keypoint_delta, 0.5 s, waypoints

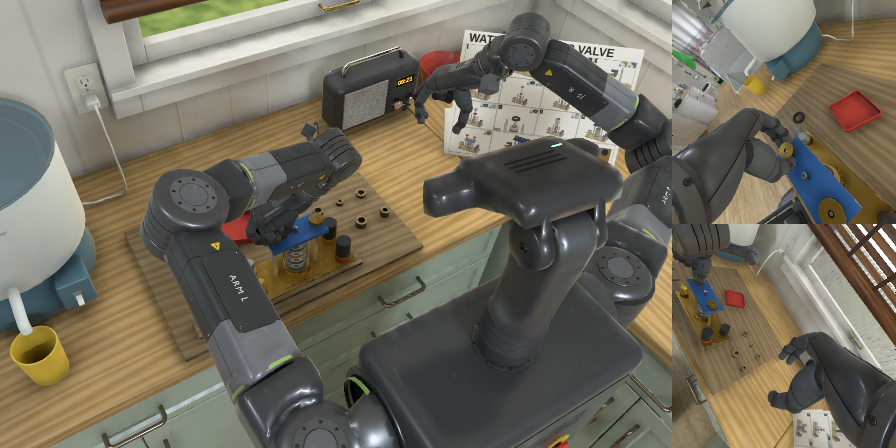R 228 692 865, 1 100 1, -88 0 48, 52, tips 15 13 124, 24 80 125, 6 81 125, -10 40 66, -22 39 60. L -78 842 700, 0 100 1, 97 0 26, 19, tips 14 -29 124, 24 -63 125, 6 -64 125, -10 -42 56, -22 -42 51. Base. Camera 994, 3 75 66, 100 -5 0

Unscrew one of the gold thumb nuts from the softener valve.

R500500500t500500500i500499500m500500500r500500500l500500500 L500500501501500511500501488t500503500i500497500m500497500r501501501l500500501
